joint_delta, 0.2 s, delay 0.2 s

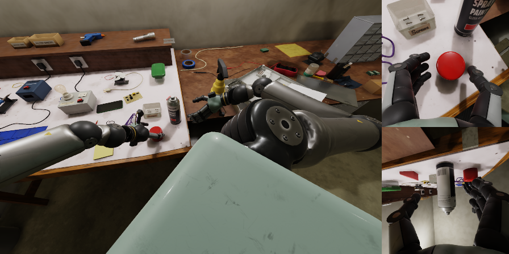R joints 110 139 -115 127 -43 20 -38, 357 -449 106, 75 43 -50, -50 87 -1, 104, tips 0 -62 145, 23 60 147, 0 60 147, -23 60 147. L joints 96 1 -112 98 -30 -11 -163, 464 -243 58, 16 -62 -77, -97 -25 0, 81, tips 0 56 145, 23 -39 147, 0 -42 147, -23 -38 147. Torso joints 666. Camera 96 -63 584, 35 -48 -80, -81 -59 0

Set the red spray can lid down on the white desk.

R470509521497507526496501t500499500i500500500m500501500r500500500 L572561543554455554533531t500514500i500479499m500482500r500477500
